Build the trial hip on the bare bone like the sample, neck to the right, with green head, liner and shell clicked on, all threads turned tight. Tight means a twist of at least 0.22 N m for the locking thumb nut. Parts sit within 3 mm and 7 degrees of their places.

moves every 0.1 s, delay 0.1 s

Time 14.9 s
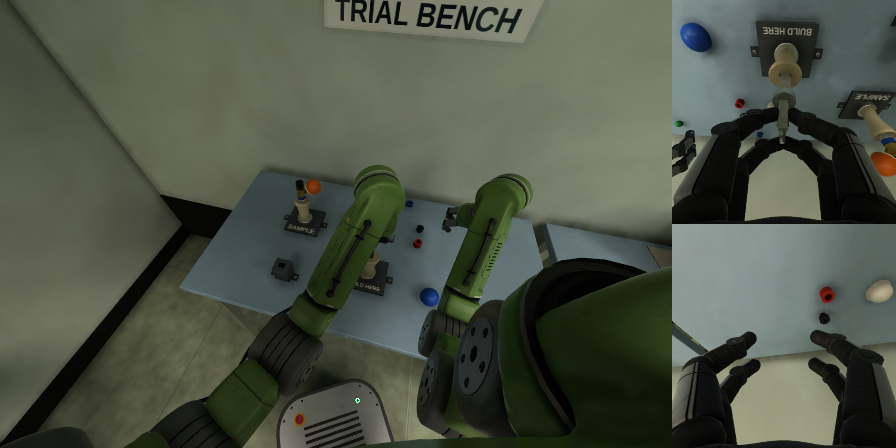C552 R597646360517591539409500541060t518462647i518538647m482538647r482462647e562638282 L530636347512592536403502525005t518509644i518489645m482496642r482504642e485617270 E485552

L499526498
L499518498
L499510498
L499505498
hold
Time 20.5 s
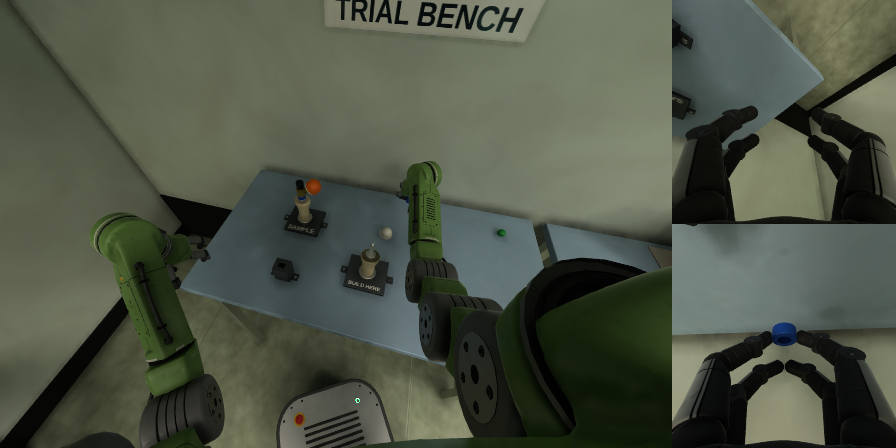C552 R575669417515583554404500527023t518481647i518520646m482508643r482492643e557629309 L406645332482591538410500457059t518538647i518463647m482462647r482538646e445628248 E485552

R473462457499506500500t500515494i500478491m500492496r500508496
R473464456499506501500t500516493i500476490m500491495r500509495
R472465455499507501500t500517493i500475490m500490495r500510495
R472467454499507500500
R471468453499507500500e486504483
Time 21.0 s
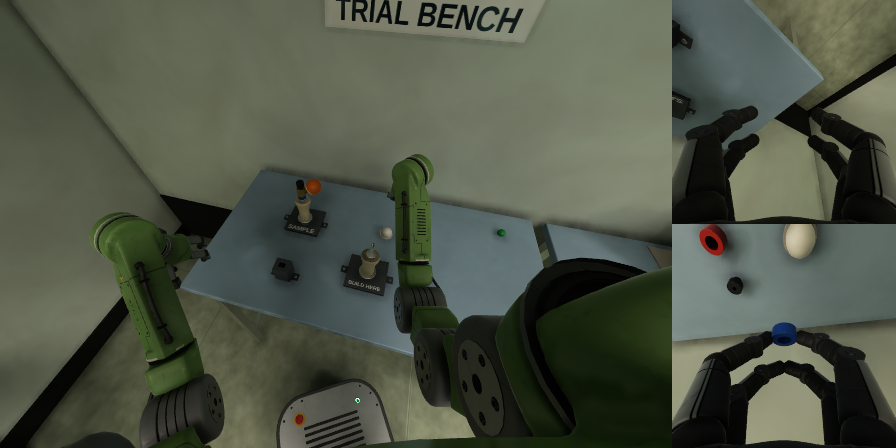C552 R561650395521583552408499538022t518482646i518520646m482506642r482494642e550635296 L406645332482591538410500457059t518538647i518463647m482462647r482538646e446628249 E485552

R471469452499507500500e486503485
R470471452499507500500e486501486
R470472452499507500500
R470475452499507500500
R470478451500506500500
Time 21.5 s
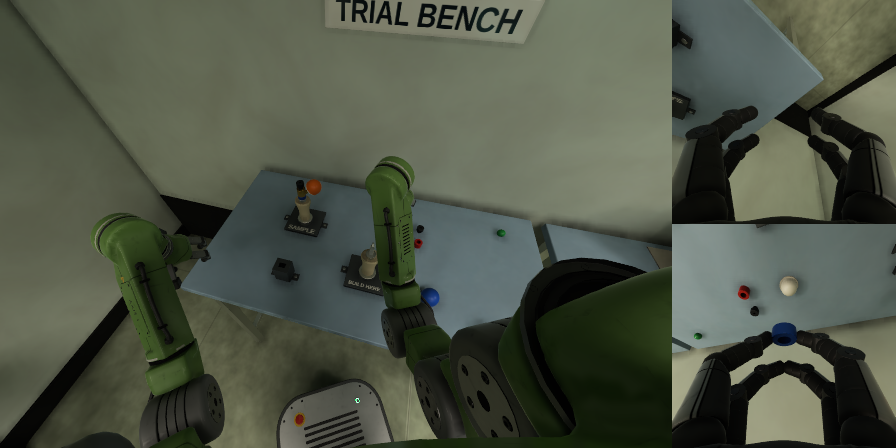C552 R546635370527583549413500549022t518482646i518520646m482506642r482494642e544637287 L406645333482591538410500457059t518538647i518463647m482462647r482538646e446628249 E485552

R470482450500506500500
R471489453499505500500
R478500464
R487510476499502500500
R494510489
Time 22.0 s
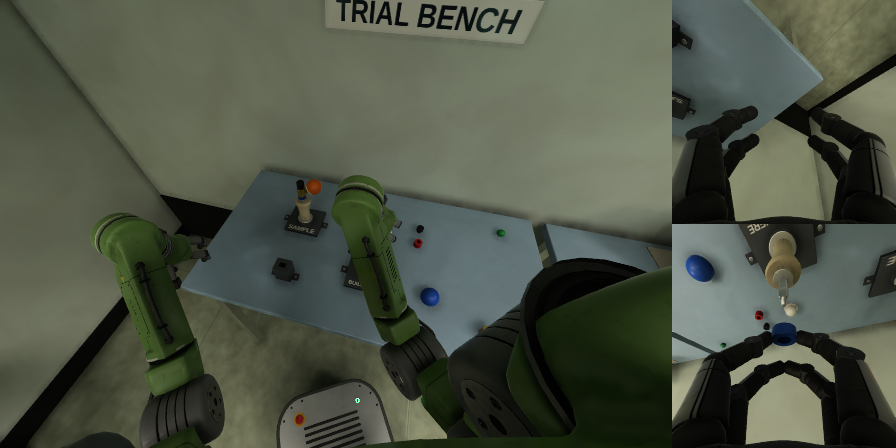C552 R533630348531582547417500556022t518482646i518520646m482506642r482494642e542630271 L406645333482591538410500457059t518538647i518463647m482462647r482538646e446628250 E485552

R498505497
hold
hold
hold
hold
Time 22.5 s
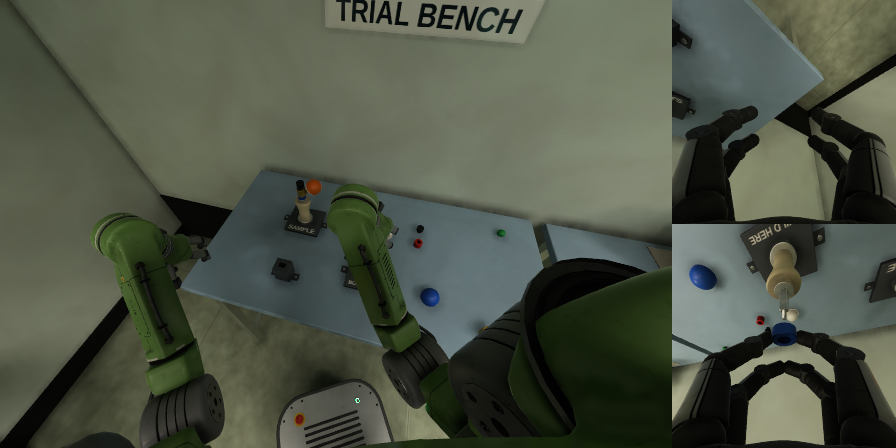C552 R532632346532583546417500556022t518482646i518520646m482506642r482494642e543631268 L406645333482591538410500457059t518538647i518463647m482462647r482538646e446628249 E485552

hold
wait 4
R501500499
hold
hold
hold
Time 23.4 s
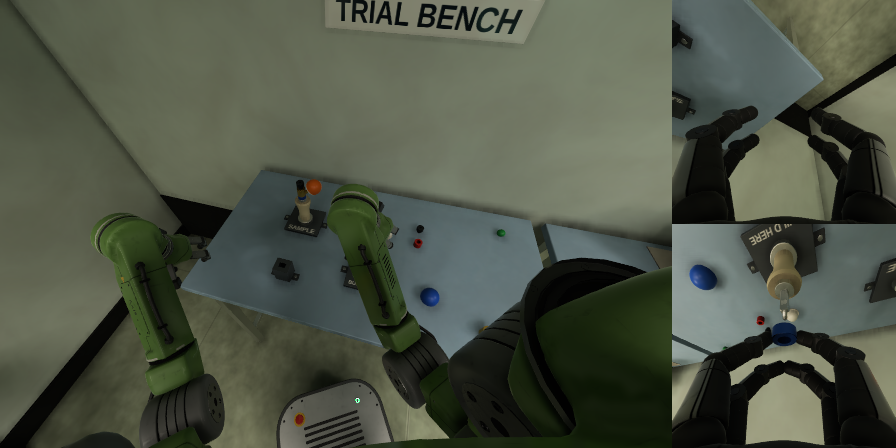C552 R532632346532583546417500556022t518482646i518520646m482506642r482494642e543631268 L406645333482591538410500457059t518538647i518463647m482462647r482538646e446628249 E485552

R495494509499495501500
R489488520498489501500e493489516 Le500501500
R482482532498480501500e492483523 Le500502501
R478480540498472501500
R476482546499466501500
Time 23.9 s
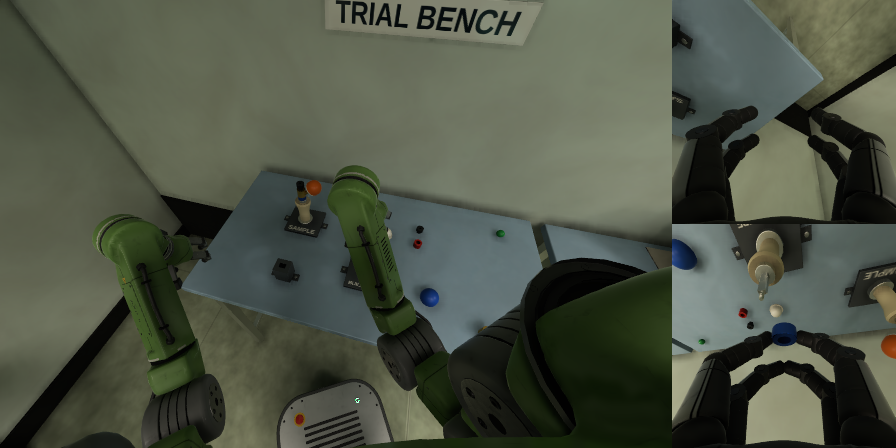C552 R526628357521585549408501538022t518482646i518520646m482506642r482494642e540628274 L406646333482591538410500457059t518538647i518463647m482462647r482538646e446629249 E485552

R475486547500463501500
R475492547502465501500
R476497545504469501500
R481500536504477501500
R486501525503485501500
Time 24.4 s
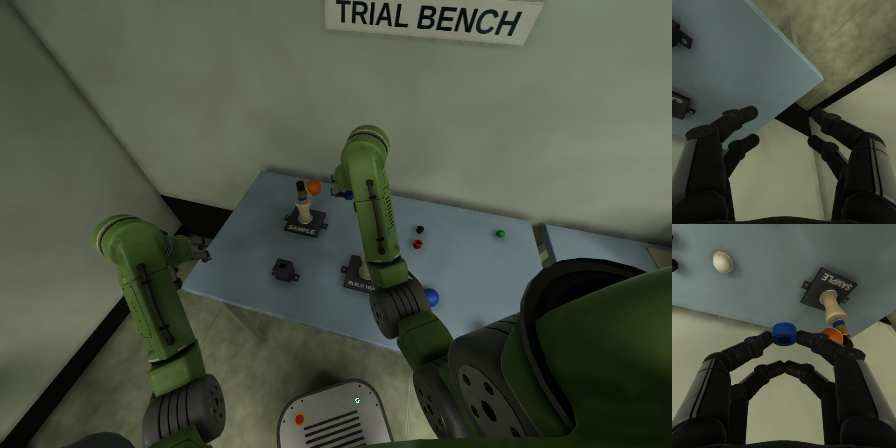C552 R512623380490584553402500482022t518482646i518520646m482506642r482494642e537624293 L406646332482591538410500457059t518538647i518463647m482462647r482538646e446630249 E485552

R492501512
R498500503502498500500
hold
hold
hold
